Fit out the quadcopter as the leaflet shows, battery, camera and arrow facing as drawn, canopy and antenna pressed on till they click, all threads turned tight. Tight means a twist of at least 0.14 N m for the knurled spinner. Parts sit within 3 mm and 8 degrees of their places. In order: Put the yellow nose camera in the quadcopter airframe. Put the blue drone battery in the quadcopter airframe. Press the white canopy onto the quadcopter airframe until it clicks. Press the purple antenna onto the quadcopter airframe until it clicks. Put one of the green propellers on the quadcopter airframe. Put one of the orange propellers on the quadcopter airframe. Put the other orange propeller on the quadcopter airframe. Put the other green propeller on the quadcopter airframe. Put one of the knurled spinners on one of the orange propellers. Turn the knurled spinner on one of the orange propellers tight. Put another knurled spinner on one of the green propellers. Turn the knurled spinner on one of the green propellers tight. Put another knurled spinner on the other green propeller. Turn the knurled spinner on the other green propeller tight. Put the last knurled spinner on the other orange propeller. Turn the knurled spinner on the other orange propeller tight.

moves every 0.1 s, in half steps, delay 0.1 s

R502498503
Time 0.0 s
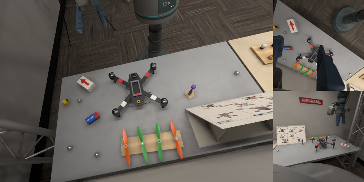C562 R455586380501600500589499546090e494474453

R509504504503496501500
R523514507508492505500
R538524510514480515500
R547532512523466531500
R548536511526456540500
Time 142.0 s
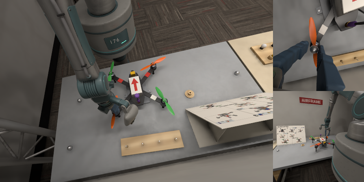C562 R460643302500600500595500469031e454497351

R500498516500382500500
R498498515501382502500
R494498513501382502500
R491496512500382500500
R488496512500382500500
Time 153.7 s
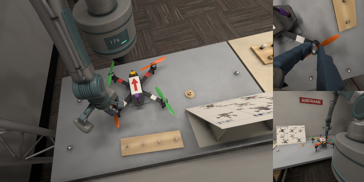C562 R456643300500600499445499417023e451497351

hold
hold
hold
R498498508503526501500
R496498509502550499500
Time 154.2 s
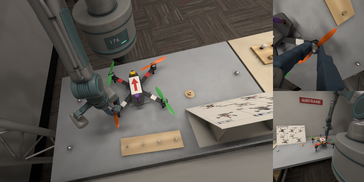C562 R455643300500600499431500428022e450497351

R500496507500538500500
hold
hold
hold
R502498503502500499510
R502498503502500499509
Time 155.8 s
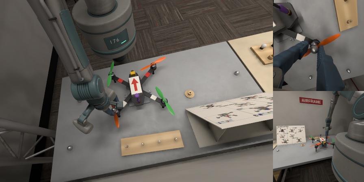C562 R456643300500600500461500408031e451497350

R514498503500388500500
R510498505500398500500
R508498505500426500500
R502498508500466500500
R500498507500492500469
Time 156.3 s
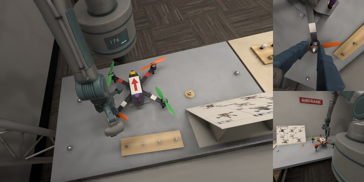C562 R459643300500600500553500415031e453497350

hold
hold
hold
hold
hold
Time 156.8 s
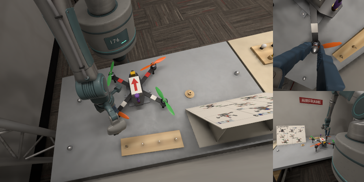C562 R459643301500600500556500417022e453497351

R500498500500514500500
R497498499500540500500
R497498499500546500500
R498498501500526500500
hold
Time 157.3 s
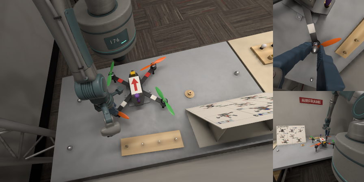C562 R458643300501600500537500407022e452497350

hold
R502498499500502500514
R502498496
hold
hold
hold
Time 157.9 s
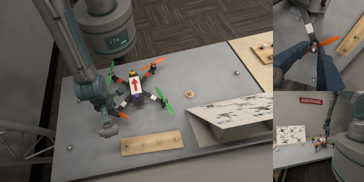C562 R458643299501600500534500406036e452498350

hold
hold
hold
R499480503
R499464503
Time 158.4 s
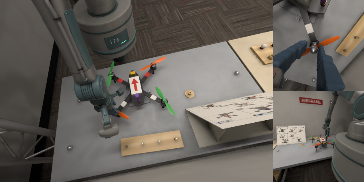C562 R458643299501600500534500406036e452498350

R496448500498498501500
R487446494496496500500
R470458481496490500500
R450480472500480500500
R431504460503468501500
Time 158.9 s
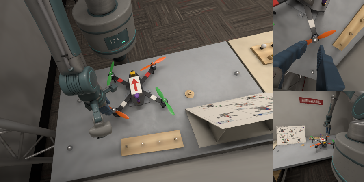C562 R453632296501600498540498408036e450490355

R418518453504460502505
R415524451504456502500
R415526451503454501500
R416526453500452500500
R416526450500452500500
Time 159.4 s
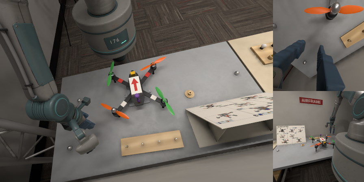C562 R431638283501600502572501431041e437502347

R416526450500452500500
R416526450498450501500
R417528452497450502500
R420532452497452502500
R431538460496458500500
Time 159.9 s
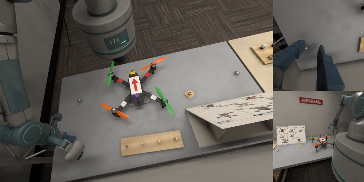C562 R409646268500600502596500471041e425519341

R444544468496464500500
R465546481497478502500
R483542491498490501500
R497530499498496501500
R501518502
